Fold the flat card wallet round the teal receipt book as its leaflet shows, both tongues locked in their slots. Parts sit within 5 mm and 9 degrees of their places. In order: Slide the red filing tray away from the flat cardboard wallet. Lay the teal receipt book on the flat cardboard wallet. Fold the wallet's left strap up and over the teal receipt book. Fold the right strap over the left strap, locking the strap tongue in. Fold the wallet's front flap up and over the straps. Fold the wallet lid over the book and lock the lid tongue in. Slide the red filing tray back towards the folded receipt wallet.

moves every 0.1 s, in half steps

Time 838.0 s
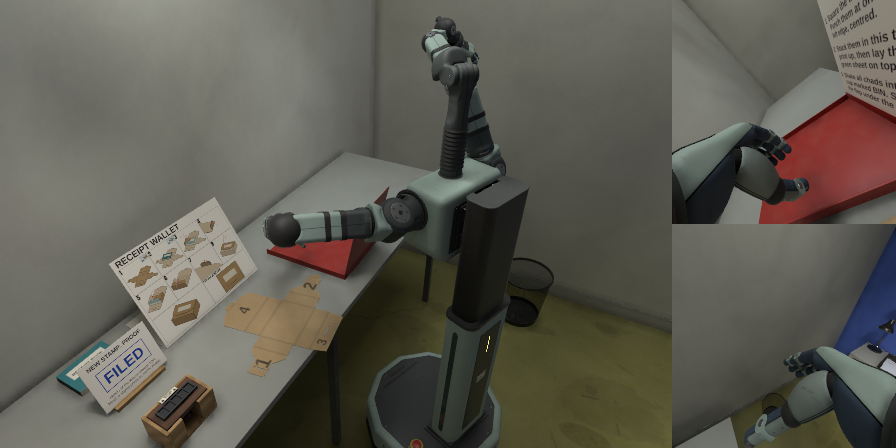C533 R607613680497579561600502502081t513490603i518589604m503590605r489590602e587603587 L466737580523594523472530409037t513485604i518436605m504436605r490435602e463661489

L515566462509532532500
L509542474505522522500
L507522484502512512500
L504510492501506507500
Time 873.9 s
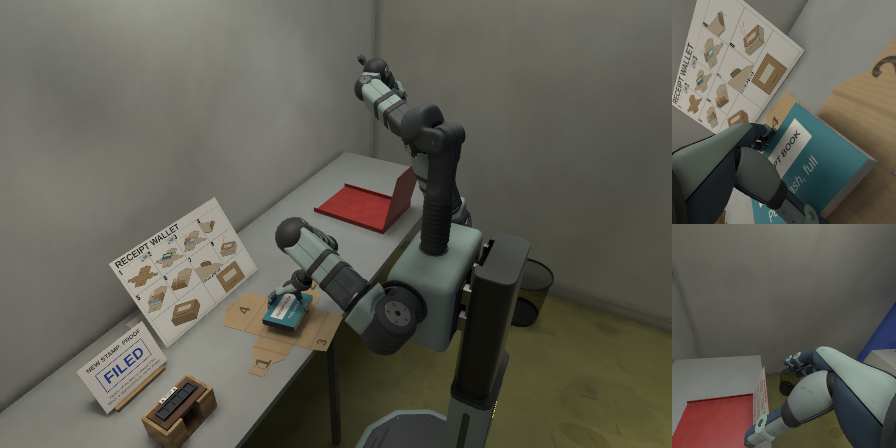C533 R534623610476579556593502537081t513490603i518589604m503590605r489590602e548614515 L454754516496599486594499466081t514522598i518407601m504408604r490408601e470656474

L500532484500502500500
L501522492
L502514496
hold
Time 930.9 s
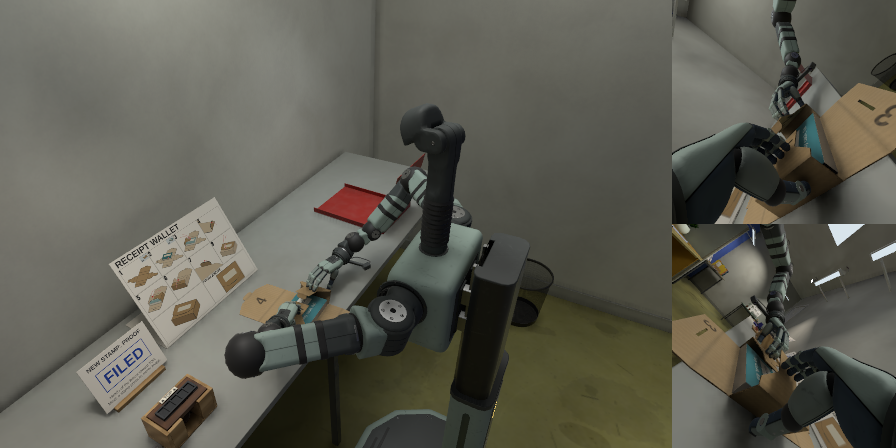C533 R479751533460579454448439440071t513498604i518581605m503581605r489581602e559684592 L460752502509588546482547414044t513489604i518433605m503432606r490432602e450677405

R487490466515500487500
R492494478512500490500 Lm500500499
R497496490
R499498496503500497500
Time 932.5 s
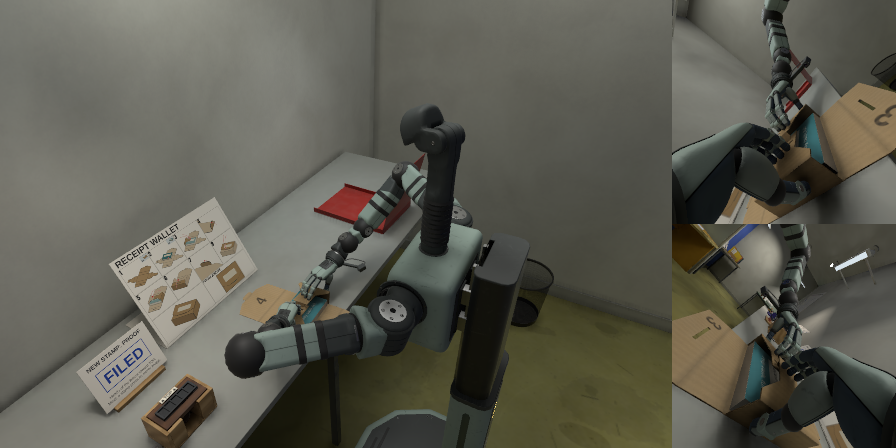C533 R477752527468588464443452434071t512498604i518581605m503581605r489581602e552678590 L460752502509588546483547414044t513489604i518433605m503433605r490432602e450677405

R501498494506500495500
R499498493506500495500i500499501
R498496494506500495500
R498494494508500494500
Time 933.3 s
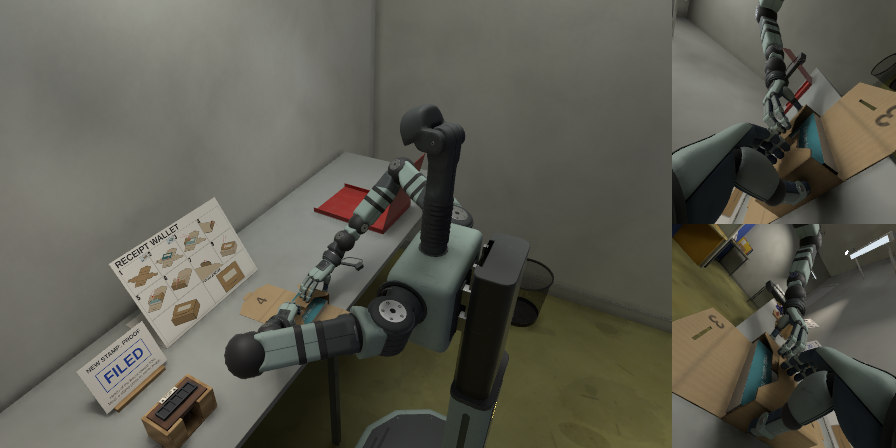C533 R476752526474592470440461430071t513497605i518581606m503581605r489581602e549673588 L460752502509588546482547414044t513489604i518433605m503433605r490432602e450677405

R502506499i499500500m500499501r500499500
R502504499t500507501i500497500m500497500r500495500
Rt500513501i500494501m500496500
R502496499t500515501i500493501m500495500
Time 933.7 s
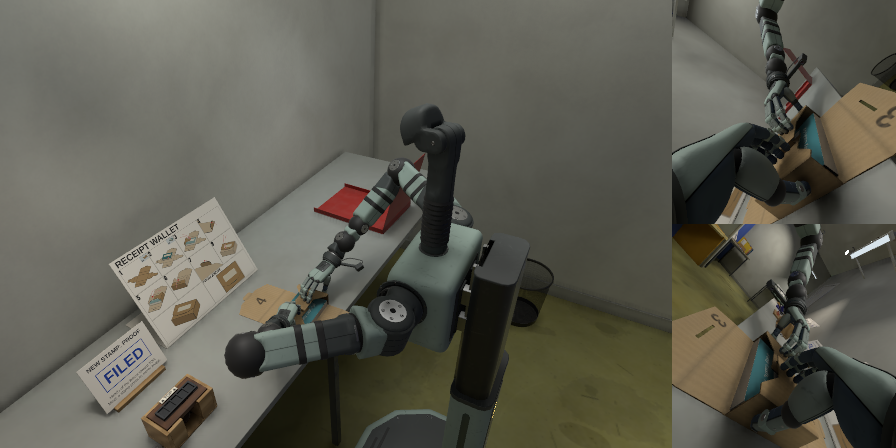C533 R476753526474592471440461430063t513502606i518578606m503578605r489577602e548674588 L460752502509588546482547414044t512489604i518433605m503433605r490432602e450677405

R502490499t500511500m500497500
R500486497t500506500i500498500r500498500
R500484497t500502500r500497500 Lm501500500
Rt501500500i500502499
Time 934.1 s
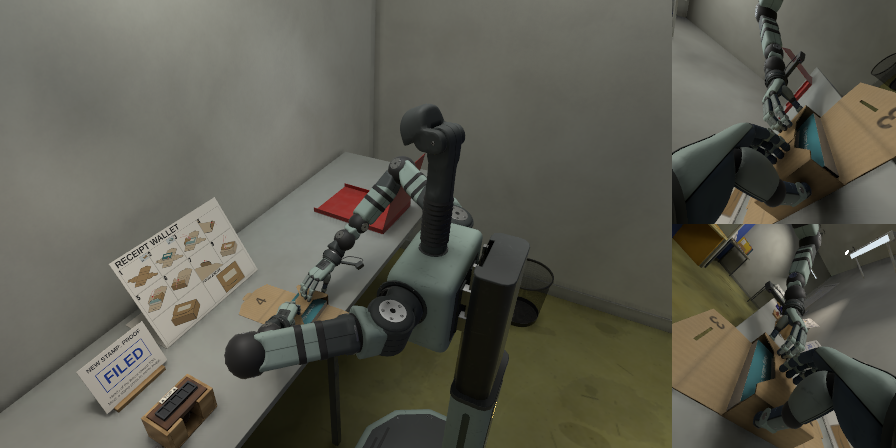C533 R476751526474592471440461430059t512504605i518575606m503576605r489574602e549673588 L460752502509588546482547414045t512490604i518433605m503433605r490432602e450677405

R500492497t501492499i500506499m500505500r500506500
Rt501491499 Lt501498500
hold
Rt500498500r500502500 Lt501498500
Rt500501500
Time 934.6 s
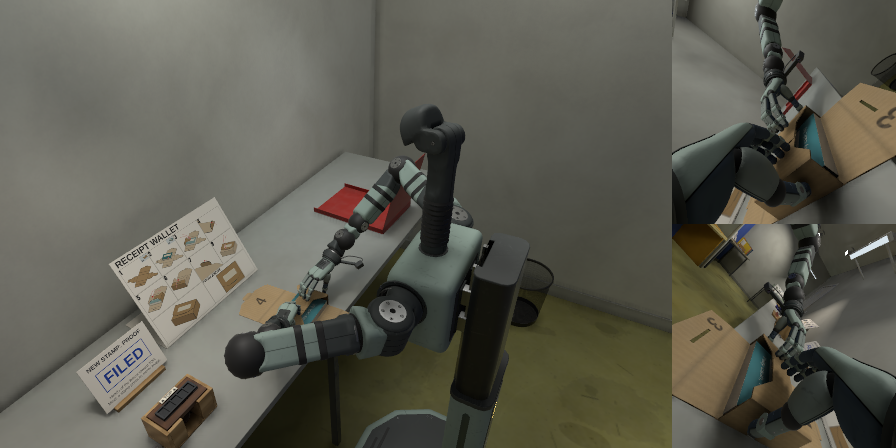C533 R476750525474592471440461430072t513496605i518581606m503581605r489581602e549672588 L460752502509588546482547414045t512490604i518433605m504433605r490432602e450677405

R503500503t500502500 Lt501497500
hold
hold
Lt501498500
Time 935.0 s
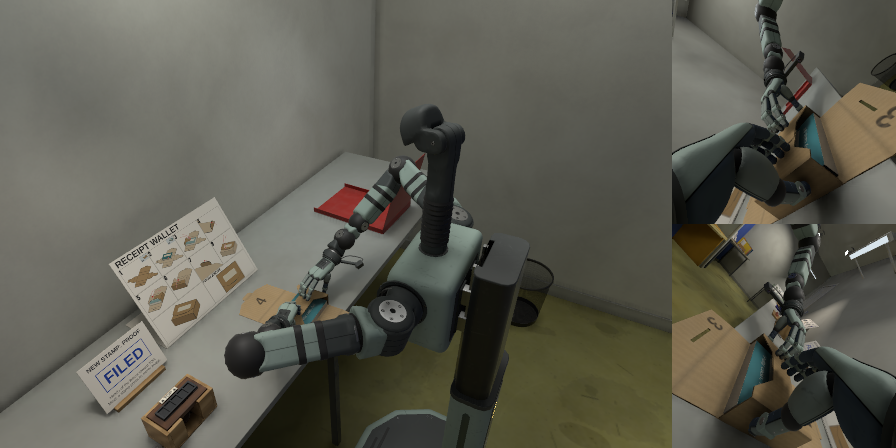C533 R476750526474592471440461430070t513498605i518581606m503581605r489581602e549672588 L460752502509588546482547414044t512489604i518433605m504432605r490432602e450677405

hold
hold
R506474516502504499500e519486505 L499480493t501498500
R507450530502510496500e538468508 L494458484500502500500
R500446537504520492500e535466505 L496444477502506499500t501500500
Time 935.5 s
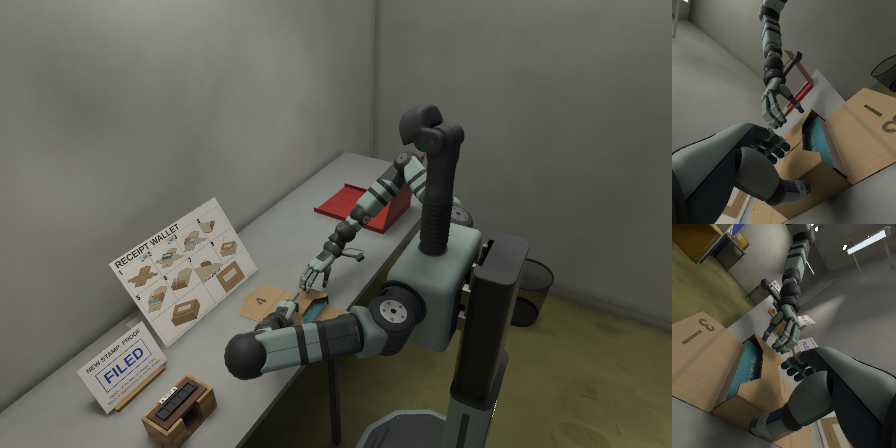C533 R477744530474593473436463433070t513498605i518581606m503581605r489581602e553669589 L459747500510588546481547414042t513488604i518433605m504432605r490432602e452674403

R487460537507528489500e516466497 L500440472503512500500t500501500
R477468535508530488500e501464492 L500438472504516499500
R471470534510532487500e493464488 L498440473504516499500t499501500
R474472535510532487500 L500464482502510499500
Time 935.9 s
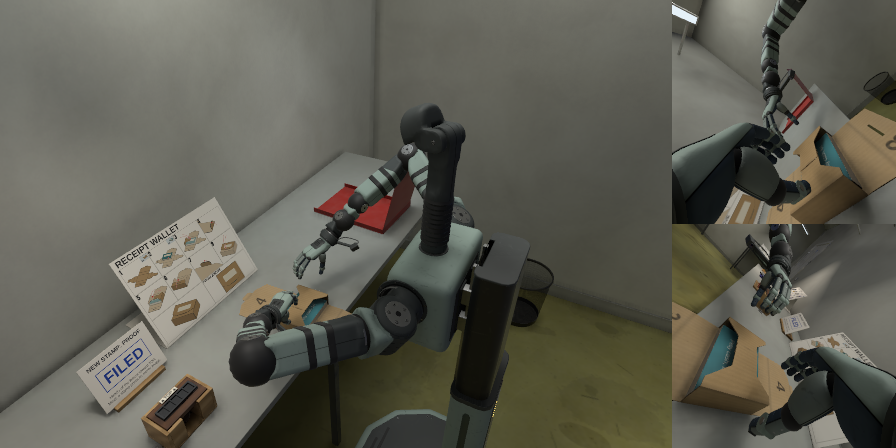C533 R471738539479596484419474448070t513498605i518581606m503581605r489581602e556661588 L459734494515587548473550418043t513488604i518433605m504432605r490432602e456668394

R477472535510532487500 L502486493
R479472534508530488500
R479474528507526489500
R487484519506518492500
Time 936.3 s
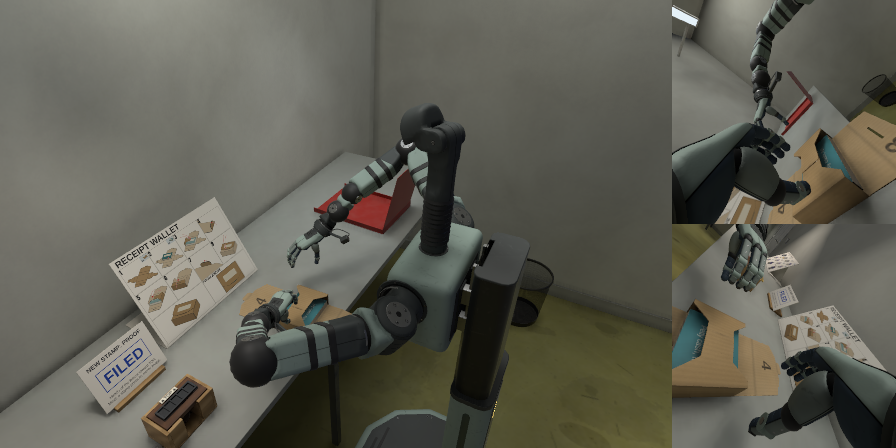C533 R467733546485599494408484464070t513498605i518581606m503581605r489581602e553654584 L459734494516587547472550418043t513489604i518433605m504432605r490432602e457668393

R493490511505510496500
hold
hold
hold
B500499503
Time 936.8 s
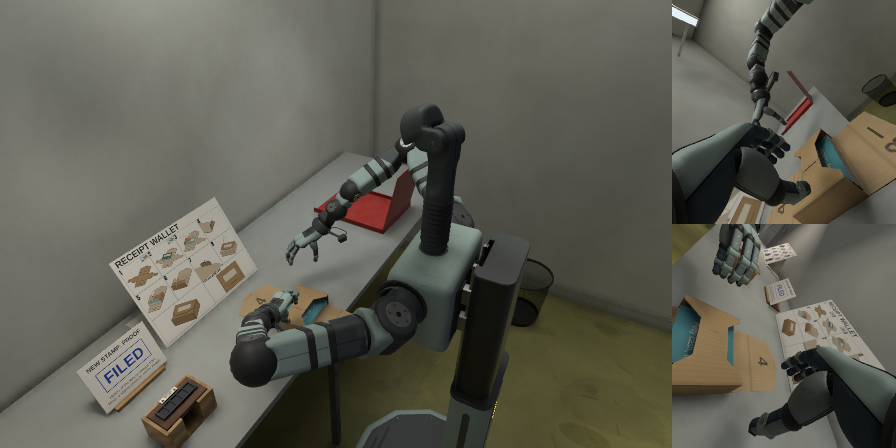C533 R466732547486599496407486466070t513498605i518581606m503581605r489581602e552652583 L459734494516587547472550418043t513489604i518433605m504432605r490432602e457668393

B500495510
B499490521
B498485532
B498480543
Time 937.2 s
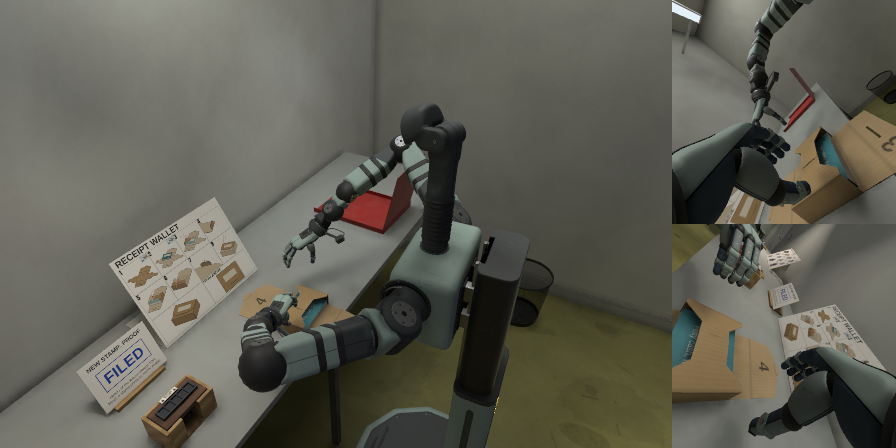C533 R464732544487599495409486461070t513498605i518581606m503581605r489581602e548652585 L460734491513587548477550416043t513489604i518433605m504432605r490432602e463668391

B499475552
B499471560
B498468567
B498465573
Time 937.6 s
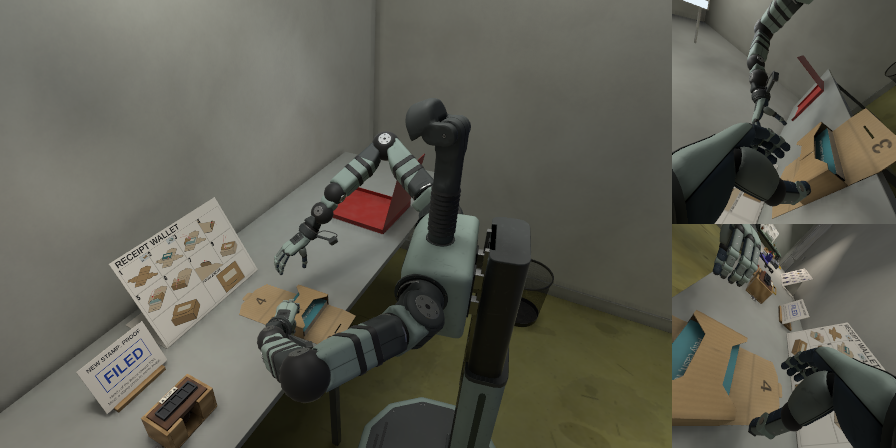C533 R458732536488599493417486446070t513498605i518581606m503581605r489581602e533652591 L463734483505587550492550414043t513489604i518433605m504432605r490432602e483668385

B499463578
B499462580
B498462580
B498462580
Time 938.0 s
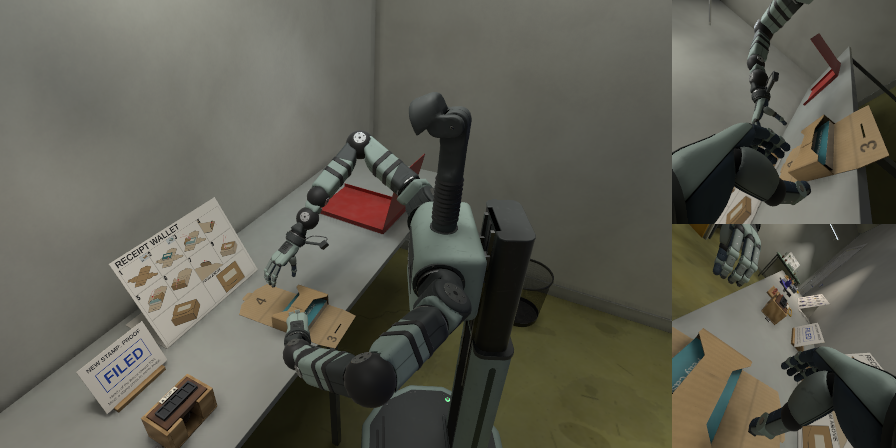C533 R452732523490599490432486428070t513498605i518581606m503581605r489581602e512652594 L470734473493587549512550414043t513489604i518433605m504432605r490432602e512668382

B499463577
B499465573
B499468567
B498471560
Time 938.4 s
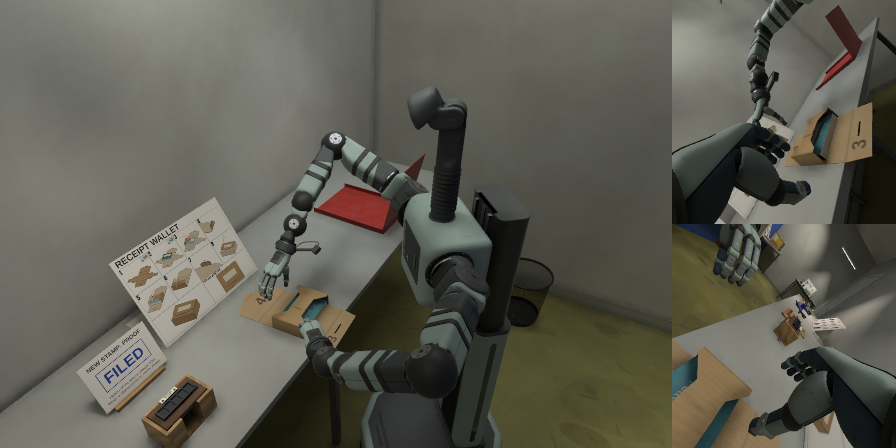C533 R449732511492599488449486415070t513498605i518581606m503581605r489581602e493652593 L477734466482587547531550419043t513489604i518433605m504432605r490432602e539668386

B498476552
B499480543
B499485532
B499490520
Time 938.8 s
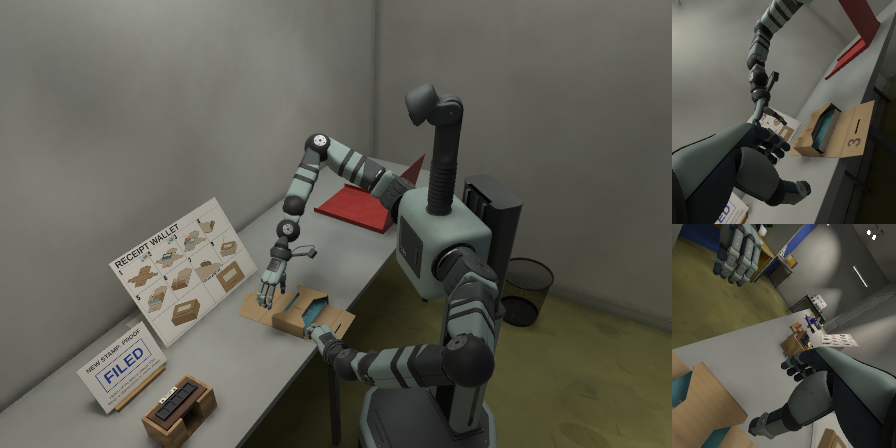C533 R449732503494599487461486409070t513498605i518581606m503581605r489581602e481652591 L483734462476587544541550424043t513489604i518433605m504432605r490432602e554668391

B500496509
hold
hold
hold
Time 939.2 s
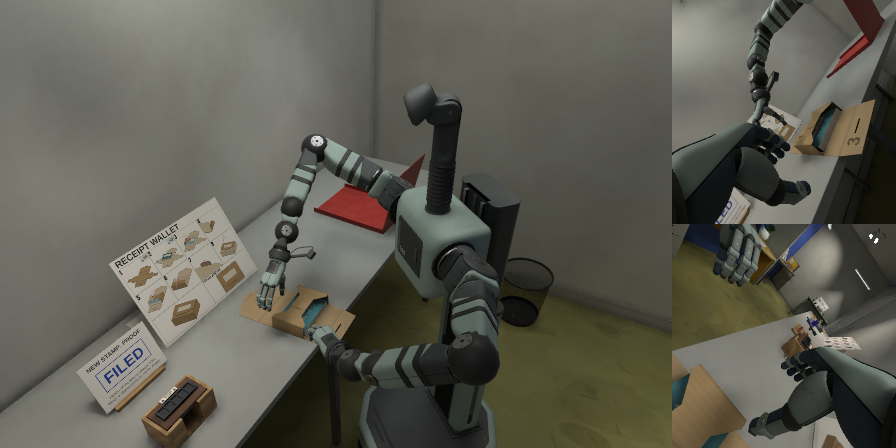C533 R449732502494599487462486408070t513498605i518581606m503581605r489581602e480652590 L483734461476587544542550424043t513489604i518433605m504432605r490432602e556668392

hold
hold
hold
Rt500499500i499502500m500492499r500496500
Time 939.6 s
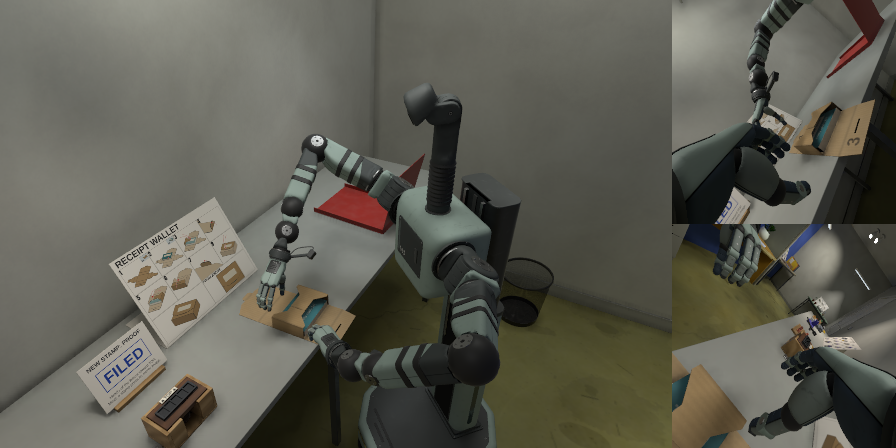C533 R449732502494599487462486408070t513498605i518581606m503581605r489581602e480652590 L484734462476587543542550424043t513489604i518433605m504432605r490432602e556668392

Rt500496500i498505500m500473490r500480496
Rt500493499i496507499m501460471r501459480
Rt500494498i496505498m502469464r502459460
Rt500496499m501485470r503478462
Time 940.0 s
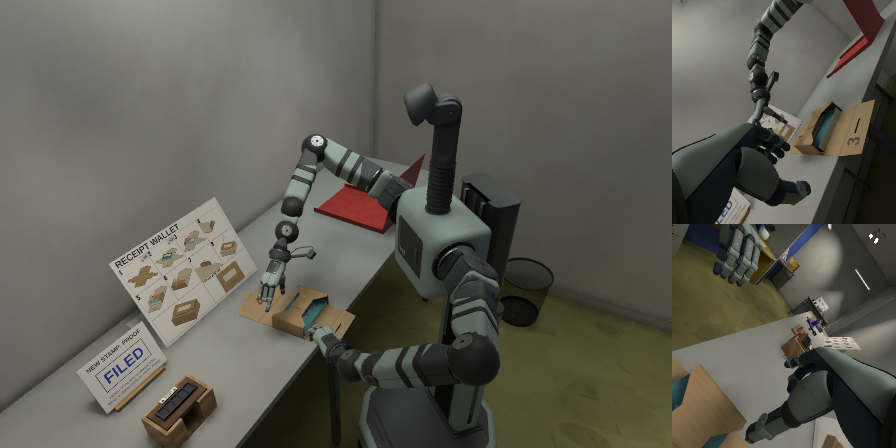C533 R449732502494599487462486408060t513492604i514587605m504541578r490540581e480652590 L484734461476587543542550424043t513489604i518433605m504432605r490432602e556668392

Rr501493478
hold
Rr500500495
R496502508t500502500i500498500 L506502508500502500500t500498500i500502500m499502500r500502500
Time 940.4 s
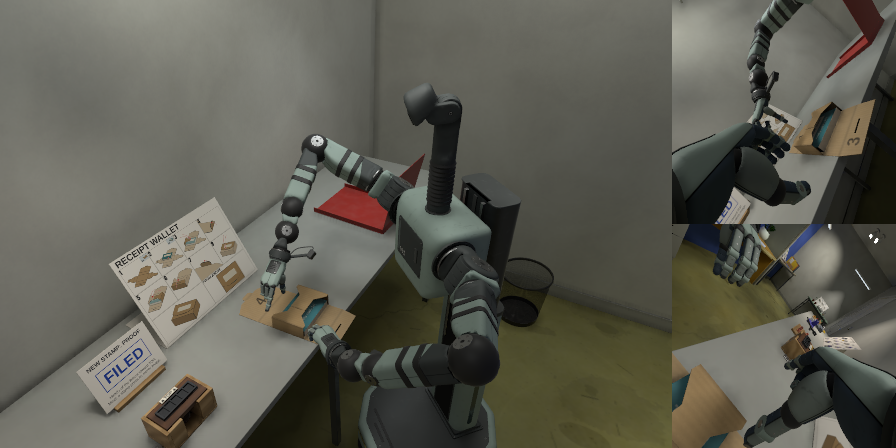C533 R449732502494599487462486408059t513489603i513585605m505537563r491533558e480652590 L484734461476587543542550424043t513489604i518433605m504432605r490432602e556668392

R480512538506502501500t500505501i500495498 L518518531501508502500t500495500i500505500m499505500r500505500
R461524566508506501500t500508501i500493494 L530536558501516502500
R455528580511506501500t500509496i500491489 L535544570503518500500t500495500i500505500m500505500r500505500
R451530582511506501500t500509493i500497493 L536544571503518500500t500500499i500500501m501500500r500504500
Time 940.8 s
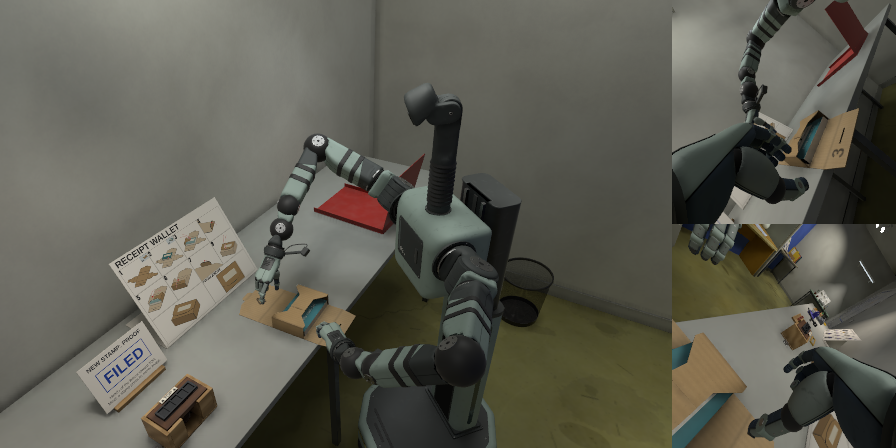C533 R442736513493599492460490409045t513498604i513575600m505537563r492534555e481654595 L489740471479586547535551421034t513484605i518438605m503438605r490437602e549670394

R452530579511506501500t500505494i500498495 L537544566504516502500t500495499i500502500m500501500
R455530577511506501500t500504494 L534544560503516503500t500499500m500501500
R455532574511506501500t500503499i500497499m501500499 L524550548501510502500m500501500
R454534570508506501500t499506500i500494500m501500497r500500499e495526509 L514550532t500495499i500505499m500502500
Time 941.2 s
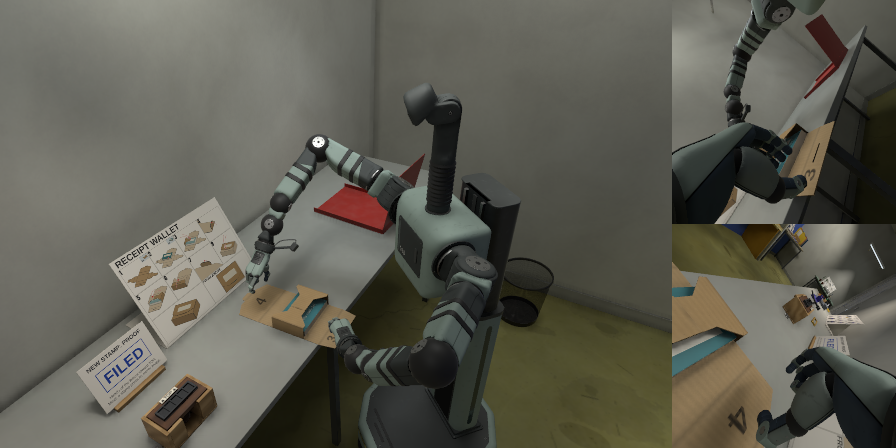C533 R432743530492600501456497410037t513505596i513572595m505537563r492534555e482657599 L495750484484585550526553419030t513482604i518439605m503439605r490440602e538677398

R454542557506504501500t500501498i500501500m500500499r500499500 L506532516t500500501i499500500m500499500
R457546542504502502500m500500501r500500501 Lt500495500i500502500m500501500
R461546528t500498498r500500501 Lt500502501i500499501
R470540520i500501500
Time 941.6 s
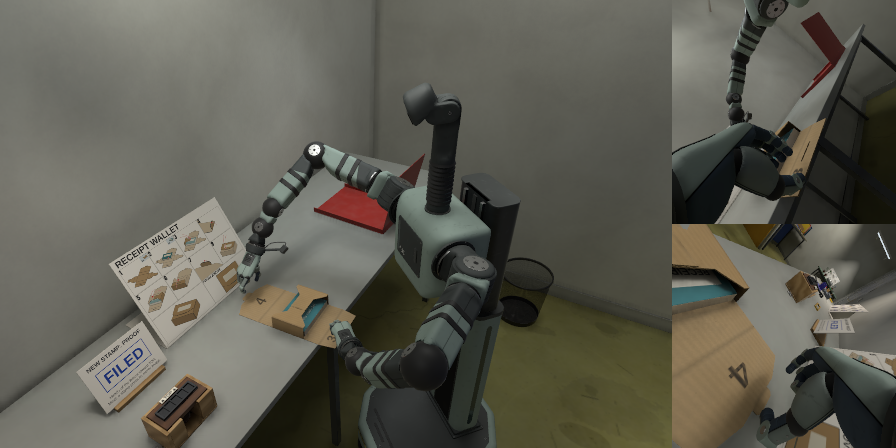C533 R422753540492600504454500411036t513506595i513573595m505537562r492534556e479663598 L496755486484585550526553419026t513479604i518441605m503440605r490440602e536680399

R480526514 Lt500502500i500499500
R490512506
hold
hold
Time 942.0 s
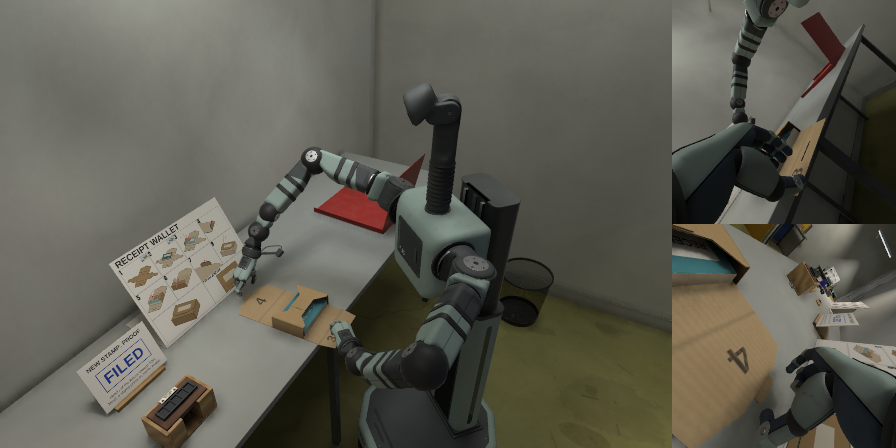C533 R419757542492600504454499411036t513506595i513573595m505537563r492534556e478666597 L496755486484585550526553419028t513481604i518440605m503440605r490440602e536680399

hold
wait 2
R503498497 L502500499
hold
hold
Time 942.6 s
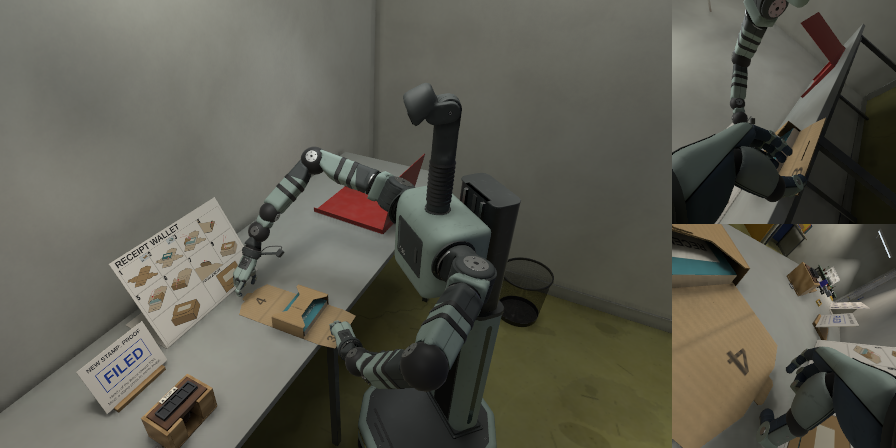C533 R419757541492600503454499411036t513506595i513573595m505537563r492534556e478666597 L496755486484585550526553419028t513481604i518440605m503440605r490440602e536680399

R502502499
R500518497
R500534497
R500534500
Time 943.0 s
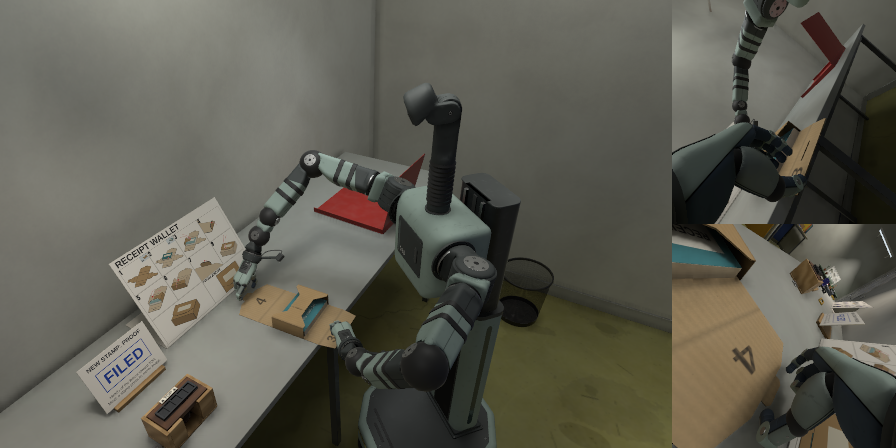C533 R418762541492600504454500411036t513506595i513573595m505537563r492534556e477668595 L496755486484585550526553419028t513481604i518440605m503440605r490440602e536680399

R500524500
R502512499
R503504500
R503504500
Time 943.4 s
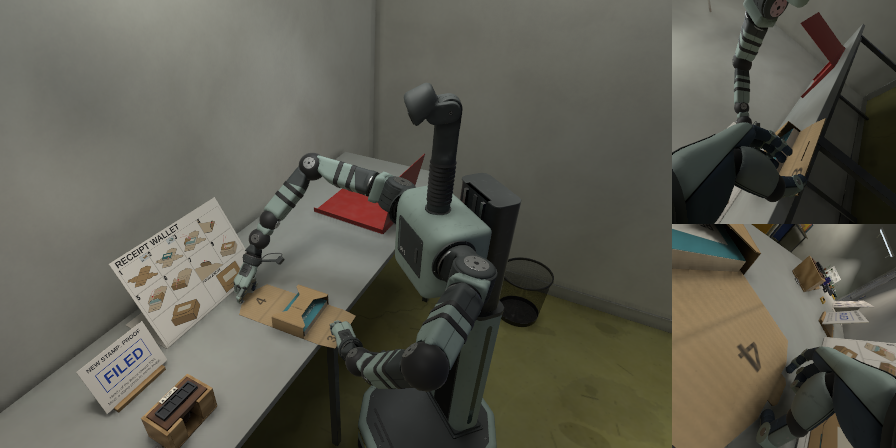C533 R418764540492600504454499411037t512506594i513573595m505537563r492534556e476670595 L496755486484585550526553419028t513481604i518440605m503440605r490440602e536680399

hold
hold
R503506500t500503497i500496496
R503508500t501507496i501493496
R503508500500500500500t501510497i501491497
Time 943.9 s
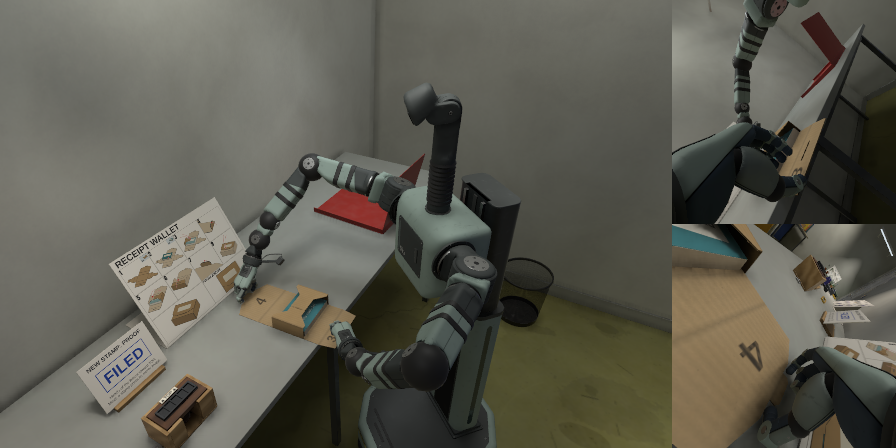C533 R418765540492600504454500411029t513510591i513567591m505537563r492534556e476671594 L496755486484585550526553419028t513481604i518440605m503440605r490440602e536680399

R501504502t502511499i501490500
Rt501511500i501489501
R504502502t501507500i501489500
Rt500500499i500498499m500500499r500500499
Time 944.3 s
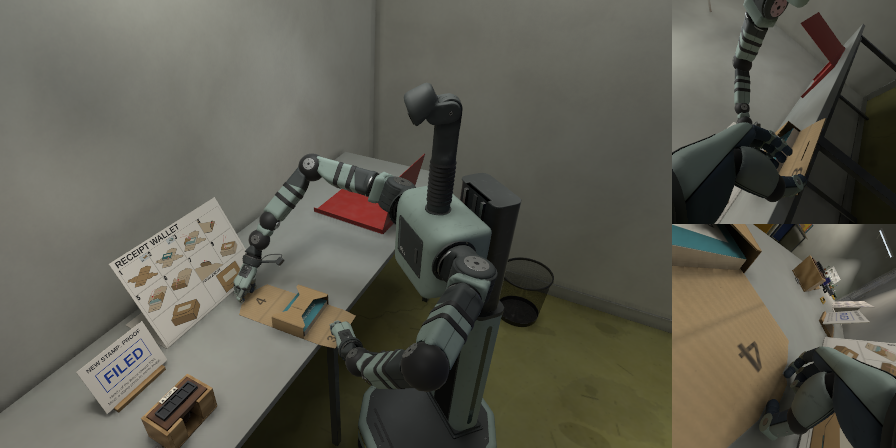C533 R418764540491600503454499411022t513515592i514562593m505537563r492534556e475671594 L496755486484585550526553419028t513481604i518440605m503440605r490440602e536680399

Rt500502498i501496497m500500497r500500498
Rt500503498r500500497
Rt500505499i501495499m500500497
Rt500505499i501493499m500500497r500500498
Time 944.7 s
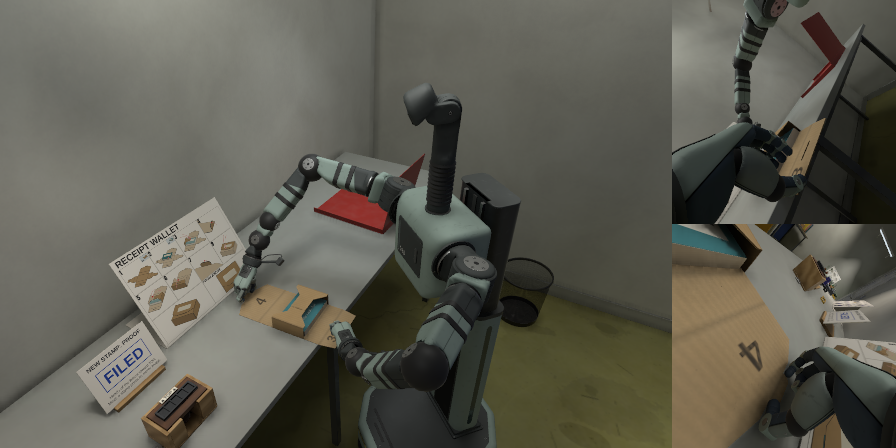C533 R418765540492600503454499411022t514515591i514563591m505537559r492534553e475671594 L496755486484585550526553419028t513481604i518440605m503440605r490440602e536680399

hold
Rt500506498i501493498m500500497r500500498 L501502502
L501520504
Rm500500498r500500498 L499536511
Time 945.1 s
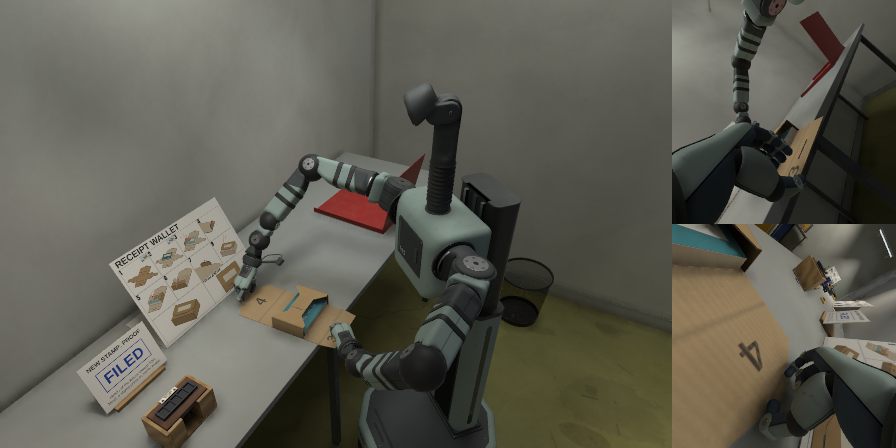C533 R418765540492600503454499411022t514515591i514562591m505537556r492534551e475671594 L496758487484585550526553419028t513481604i518440605m503440605r490440602e535682399

Rt500506499m500500498r500500498 L490534516
L481518521
Rm500500498r500501498 L477498522
L477482519
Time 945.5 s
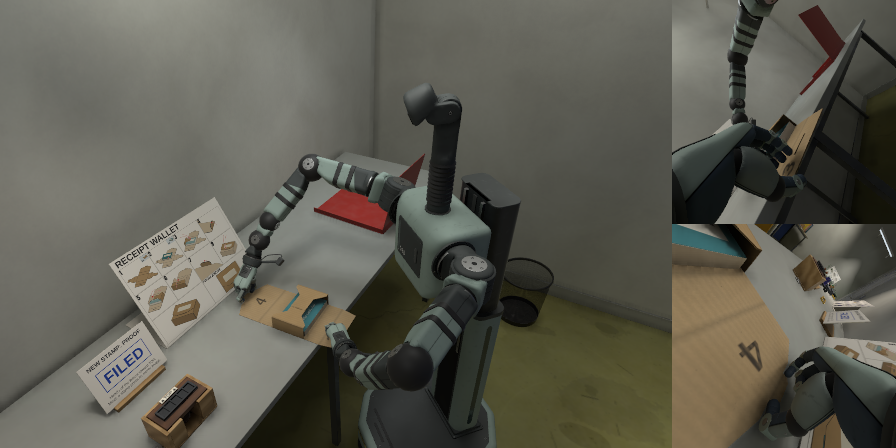C533 R418765540492600503454499411022t514515591i514562591m505537554r492535548e476671594 L491760491484585550526553419028t513481604i518440605m503440605r490440602e530685403

L482466513
L486454509
Rm500501499r500501499 L484448508e502472499
L476448512t499499500e497476503
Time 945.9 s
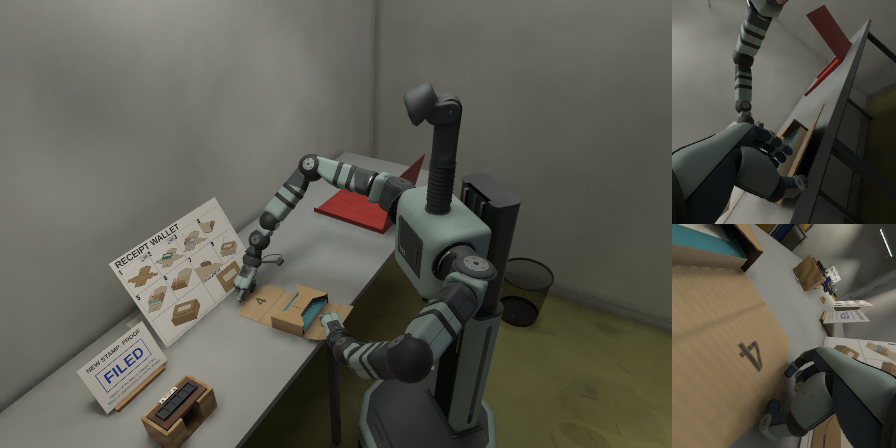C533 R418765540492600503454499411022t513515591i514562591m505538553r492536547e475671594 L488751493484585550526553419030t514483605i518440605m503440605r490440602e529680403

L472448516t498498500
L469452518
L461460522
L455468524t498497499
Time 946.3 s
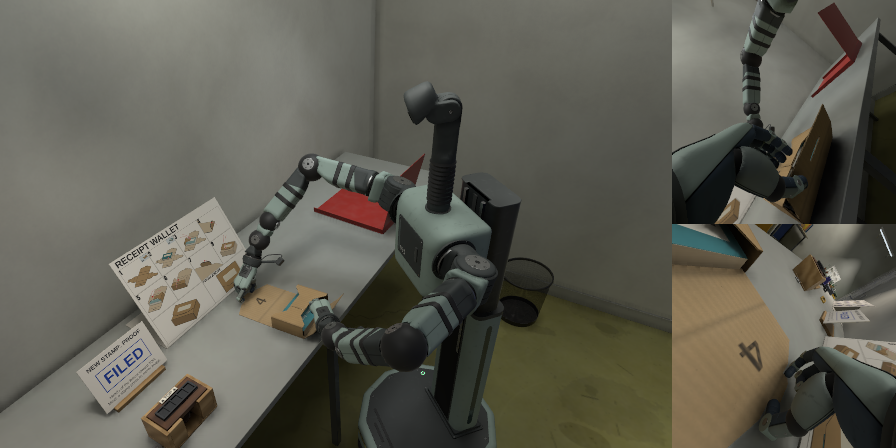C533 R418765540492600503454499411022t513515591i514562591m505538552r492536547e475671594 L480742497484585550526553419029t513482605i518440605m503440605r490440602e527674406

L451476525
L451480525
L452488524t499498500
L457500523
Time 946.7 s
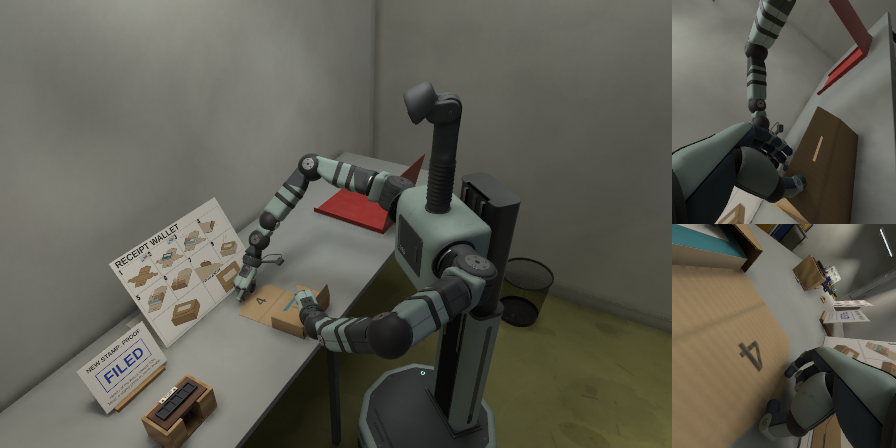C533 R418765540492600503454499411022t513515591i514562591m505538552r492536547e475671594 L470739502484585550526553419028t512481604i518440605m503440605r490440602e520673412

L463512521
L467520517
L473528515
L482528510
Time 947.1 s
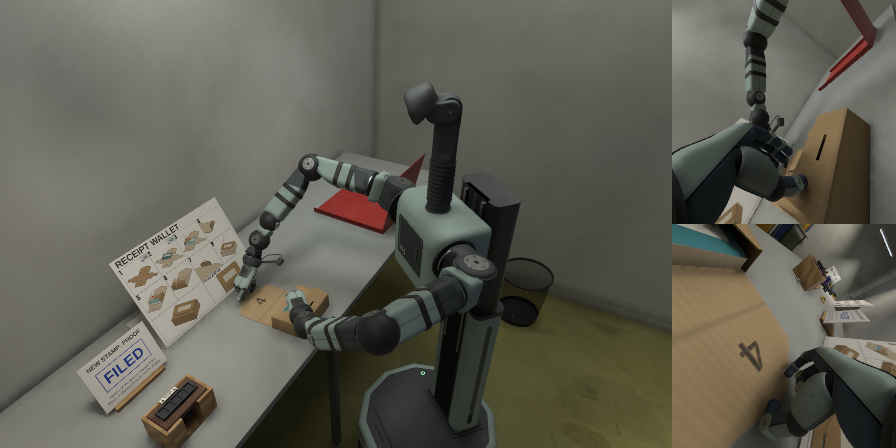C533 R418765540492600503454499411022t513515591i514562591m505538552r492536547e475671594 L463743506484585550526553419028t513480605i518440605m503440605r490440602e515677418

L507506496501498502500
L533482483501494502500
L552478472500488500500t499501500
L560488466500482500500
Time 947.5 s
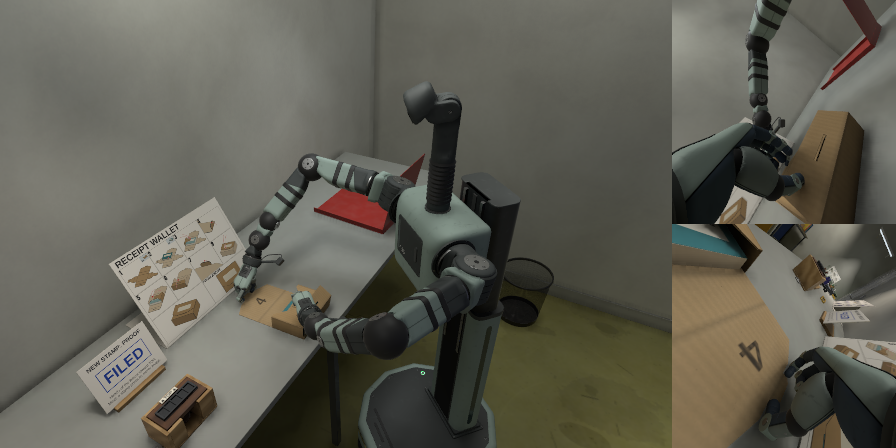C533 R418765540492600503454499411022t514515591i514562591m505538552r492536547e475671594 L470740502481585549531553421026t511478604i518440605m503440605r490440602e519675413

L553492458503476503500t500502500e556504445
L545490452508470506500t500502500
L539492449511468507500t501502500
L534494451512468508500
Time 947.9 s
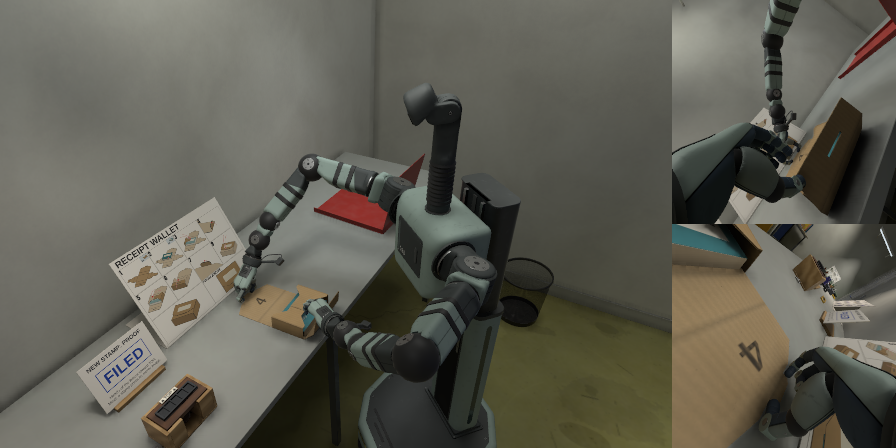C533 R418765540492600504454499411022t514515591i514562591m505538552r492536547e475671594 L478739492467581548545559433028t512481604i518440605m503440605r490440602e532677402

L533502465513470510500
L532512479515470511500
L532524489513470513500
L529532494512472511500
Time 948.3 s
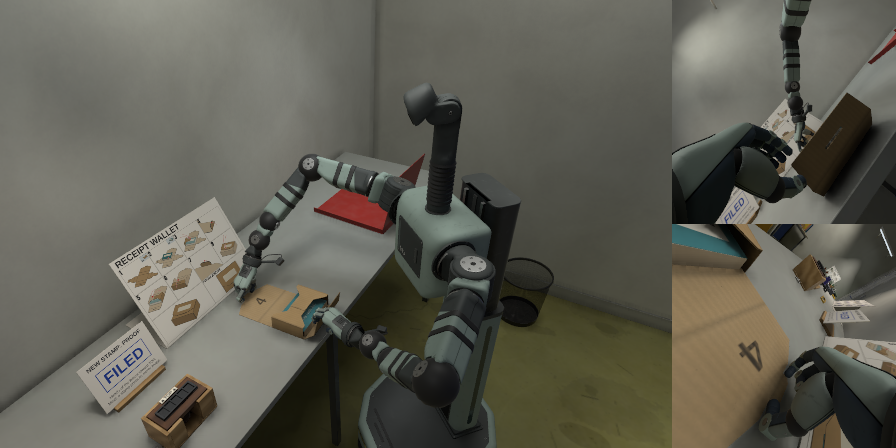C533 R418765540492600503454499411022t513515591i514562591m505538552r492536547e475671594 L484742487450573546553568450028t512481604i518440605m503440605r490440602e542689396

L514540498506480508500
L500544503
L495532504
L497516503
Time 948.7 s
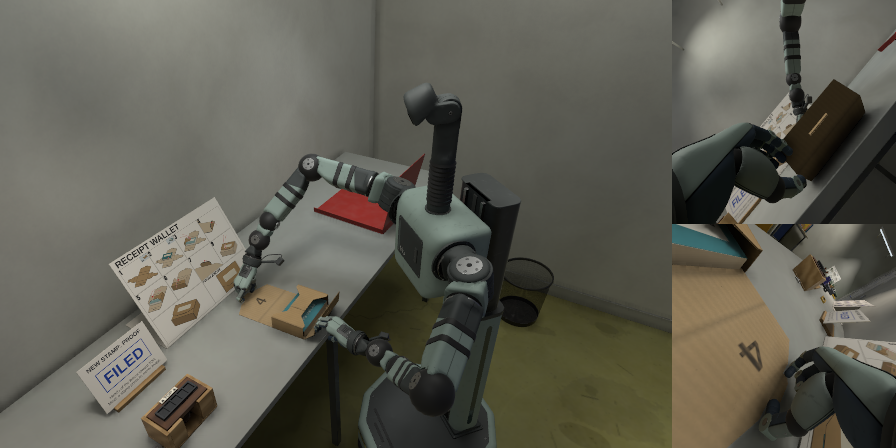C533 R418765540492600504454499411022t513515591i514562591m505538552r492536547e475671594 L484749487445571544555570455028t512481604i518440605m503440605r490440602e541700398

L500506503
L501502502
hold
hold
L485496507
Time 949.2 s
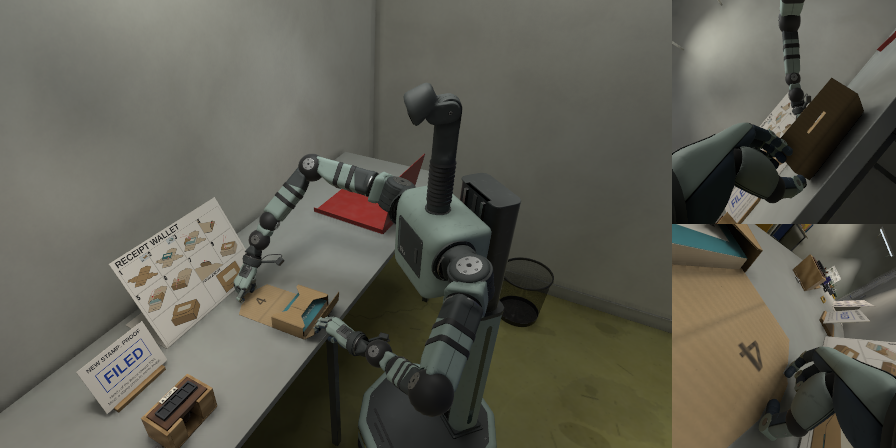C533 R418765540492600504454499411022t513515591i514562591m505538552r492536547e475671594 L484750487445571544555570455028t512481604i518440605m503440605r490440602e541700399

L469494516
L461494519
L461492519
L461492519
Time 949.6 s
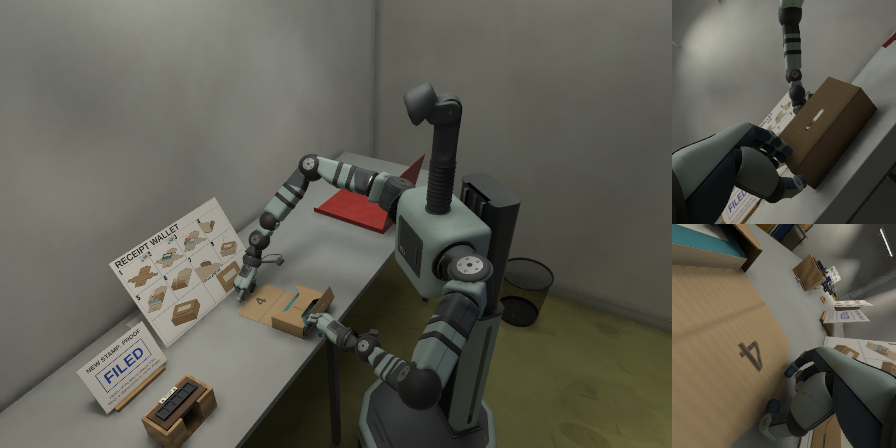C533 R418765540492600504454499411022t513515591i514562591m505538552r492536547e475671594 L477749491445571545555571455028t512481604i518440605m503441605r490440602e534699402

L463494521m500500501
L464500520
L467508517
L476516512m500498501
